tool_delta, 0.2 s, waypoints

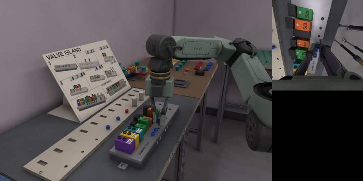R 71 353 605, 0 100 0, 96 0 -29, 11. Base. Camera 425, -1 38 93, 100 2 0

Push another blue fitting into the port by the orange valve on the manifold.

R500499507500500500489 B500500500
